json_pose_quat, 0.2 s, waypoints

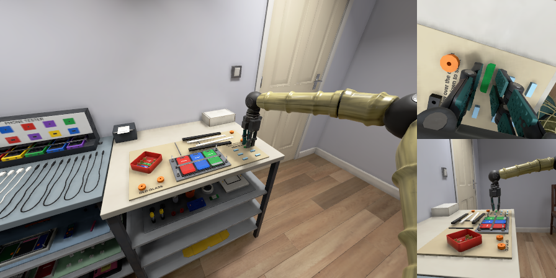R 852 -261 41, 0 0 -100, -93 -36 0, 24. Camera 141 -5 475, 87 -4 -50, -5 -100 0
{"arm": {"position": [0.852, -0.261, 0.041], "rotation": [0.002, 0.824, -0.566, 0.000], "gripper": 0.024}}

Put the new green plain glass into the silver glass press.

{"arm": {"position": [0.851, -0.261, 0.032], "rotation": [0.001, 0.824, -0.566, 0.000]}}
